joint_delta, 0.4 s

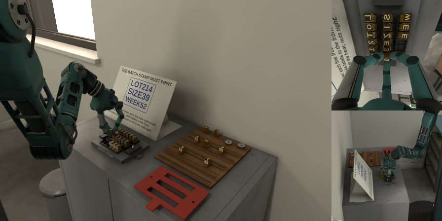R joints -59 13 108 -45 -101 -125, 356 277 957, 10 -5 -99, -96 24 -11, 14, tips 0 -16 153, 14 8 153, -11 6 151. Torso joints 764. Base. Camera 89 -520 1426, 49 76 -43, 84 -54 0

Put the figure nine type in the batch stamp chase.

R505496490516511513486t500506498i495496498m500499500 B500500500
